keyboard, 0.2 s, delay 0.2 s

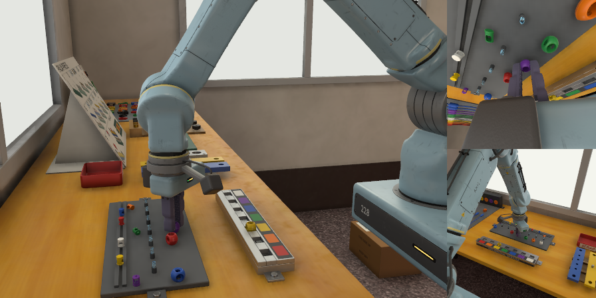R -87 292 675, 0 100 0, 48 0 88, 13. Base. Camera 321, 0 24 97, 100 1 0

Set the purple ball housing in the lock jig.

> d9 r8 w10 e5 x13
